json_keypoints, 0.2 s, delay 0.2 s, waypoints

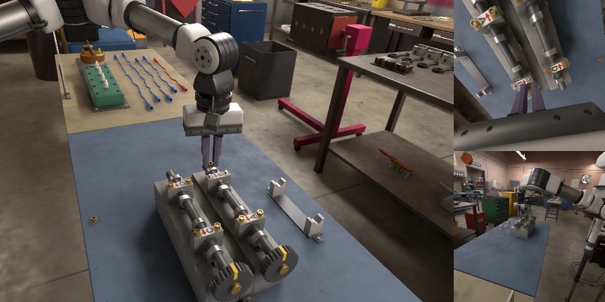R 709 -296 154, 0 0 -100, -90 43 0, 9. Base. Camera 357 -744 530, 56 64 -52, 77 -63 6
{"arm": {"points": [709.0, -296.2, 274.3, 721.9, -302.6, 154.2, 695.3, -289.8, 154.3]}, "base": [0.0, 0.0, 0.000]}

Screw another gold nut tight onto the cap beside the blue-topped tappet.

{"arm": {"points": [709.1, -296.6, 252.9, 717.4, -300.1, 132.8, 699.4, -291.3, 133.0]}, "base": [-0.3, 0.5, 0.000]}
